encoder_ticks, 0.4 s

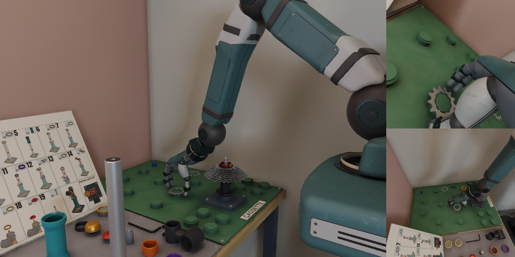R joints 11 43 118 -24 0, 593 -84 23, 9 -2 -100, 98 -18 9, 63, tips 15 9 124, 21 87 125, 4 87 126. Torso joints 646. Base. Camera 4 632 405, 58 -79 -20, -81 -59 -1
2169,2541,3394,1776,2047,63,15,9,124,21,87,125,4,87,126,646,0,0,2048

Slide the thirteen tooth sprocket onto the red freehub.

2165,2544,3364,1849,2050,65,15,7,124,21,87,125,4,87,126,646,0,0,2048
